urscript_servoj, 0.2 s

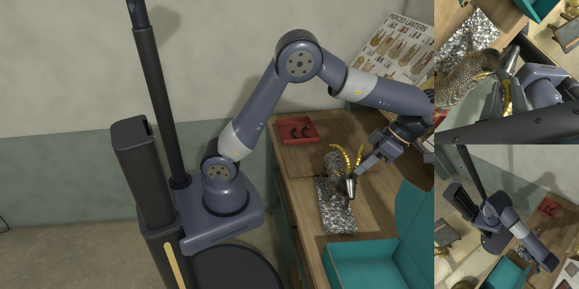R joints 30 38 70 -1 104 -156, 397 -200 256, -47 25 -85, -75 -62 23, 15. Torso joints 538. Base. Camera -132 -596 792, 24 77 -59, 93 -37 -10
servoj([0.5258, 0.6604, 1.2291, -0.0206, 1.8114, -2.7258])
rq_move(221)
set_torso([0.538])
set_base([0.000, 0.000, 0.0000])

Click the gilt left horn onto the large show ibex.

servoj([0.5261, 0.6605, 1.2279, -0.0214, 1.8128, -2.7260])
rq_move(182)
